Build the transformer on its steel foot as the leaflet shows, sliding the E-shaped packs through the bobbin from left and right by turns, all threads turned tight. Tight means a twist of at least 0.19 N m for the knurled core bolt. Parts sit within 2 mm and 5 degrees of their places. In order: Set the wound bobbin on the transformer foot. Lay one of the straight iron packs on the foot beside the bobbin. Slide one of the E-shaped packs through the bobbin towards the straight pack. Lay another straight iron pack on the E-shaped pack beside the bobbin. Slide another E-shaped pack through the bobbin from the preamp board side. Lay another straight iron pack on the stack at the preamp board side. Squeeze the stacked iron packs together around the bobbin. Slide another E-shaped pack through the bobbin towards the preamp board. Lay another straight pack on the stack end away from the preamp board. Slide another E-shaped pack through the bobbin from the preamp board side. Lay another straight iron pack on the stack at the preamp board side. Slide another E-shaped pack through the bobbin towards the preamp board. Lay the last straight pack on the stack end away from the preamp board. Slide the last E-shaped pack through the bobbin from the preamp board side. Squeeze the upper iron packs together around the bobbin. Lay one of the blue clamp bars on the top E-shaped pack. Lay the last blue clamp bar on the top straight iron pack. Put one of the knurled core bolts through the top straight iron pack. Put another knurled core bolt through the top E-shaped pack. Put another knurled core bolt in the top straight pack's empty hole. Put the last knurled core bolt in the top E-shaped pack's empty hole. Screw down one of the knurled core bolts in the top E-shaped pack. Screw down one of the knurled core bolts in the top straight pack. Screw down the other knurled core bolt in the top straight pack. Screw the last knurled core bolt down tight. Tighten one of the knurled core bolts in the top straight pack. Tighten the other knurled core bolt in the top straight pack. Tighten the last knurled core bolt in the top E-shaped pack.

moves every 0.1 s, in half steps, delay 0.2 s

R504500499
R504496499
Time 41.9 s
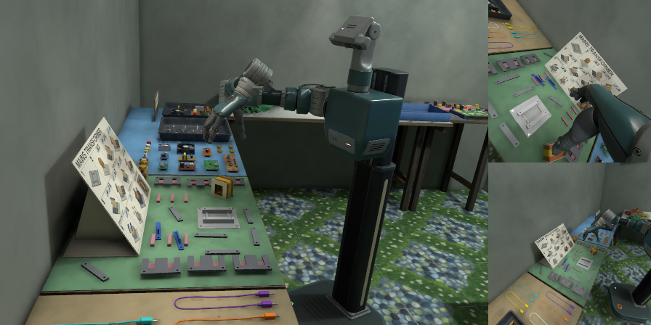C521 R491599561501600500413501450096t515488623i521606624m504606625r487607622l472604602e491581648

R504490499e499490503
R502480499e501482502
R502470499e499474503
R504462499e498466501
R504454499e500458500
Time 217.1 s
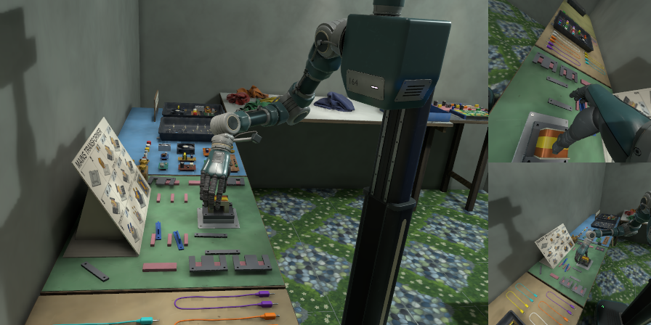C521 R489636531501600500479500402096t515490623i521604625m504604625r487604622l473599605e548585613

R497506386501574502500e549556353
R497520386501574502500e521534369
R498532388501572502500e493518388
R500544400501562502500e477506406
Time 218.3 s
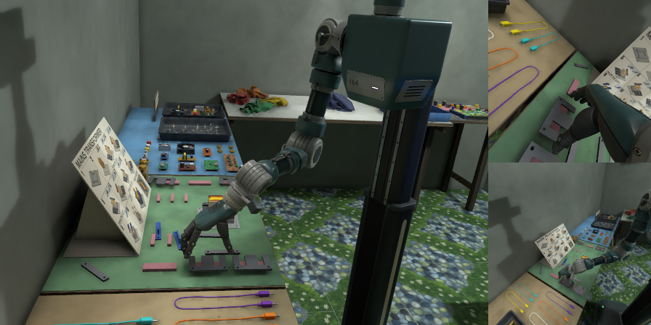C521 R486648480500600500402500478096t515490623i521604625m504604625r487604621l473599605e551602558

R504512492e485496501
R504524488500502500500e475494501
R503526490e475494501
R502522495e482496502
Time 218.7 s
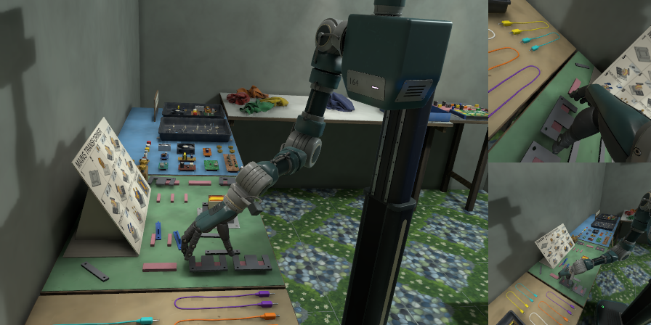C521 R487650479500600500402500478096t515490623i521604625m504604625r487604621l473600605e550602559

R501518497e484498504
R502516499e484498502
R496510499t500501501e485496499
R493508498
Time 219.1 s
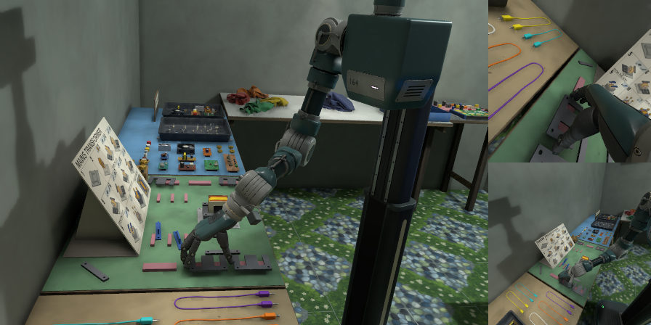C521 R487655478500600500402500479096t515489623i521604625m504604625r487604621l473600605e546601559

R493508498t501505502
R498506501t501508503
R505504502501500504500t501510504
Rt502512504e493500509
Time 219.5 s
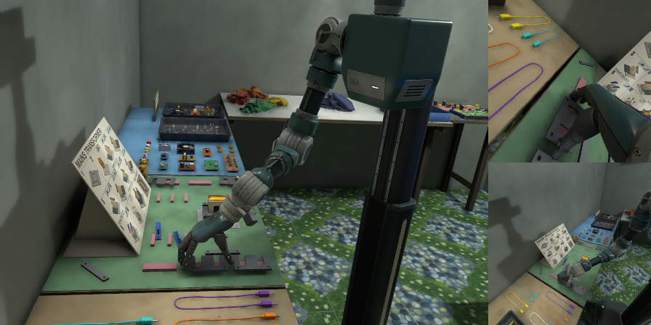C521 R485655477502600500402501479096t514483621i521604625m504604625r487604621l473600605e543600558

R507506502t501512503
Rt502512503
Rt502513503
Rt502514504
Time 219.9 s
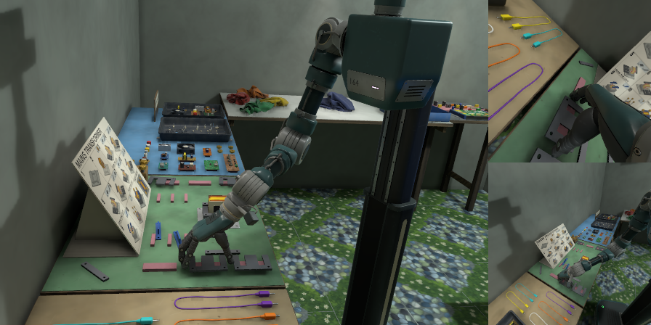C521 R485655477502600500402502479096t514485622i521604625m504604625r487604621l473600605e541600559

Rt502514504
Rt502515504
Rt502515504
Rt502516504
Rt502513503
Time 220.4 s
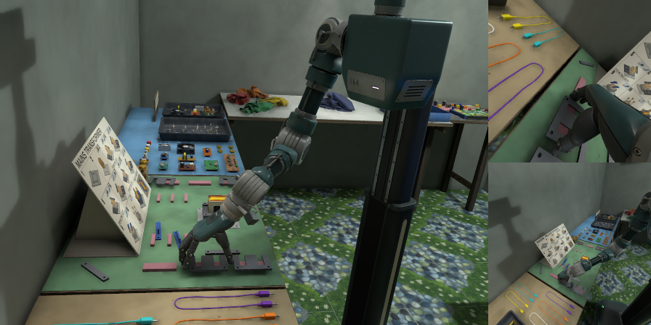C521 R486655477502600501402502479096t514487623i521604625m504604625r487604621l473600604e541600559

hold
Rt501504501
Rt500502501i500497501m500499500
Rt500501500i500496501
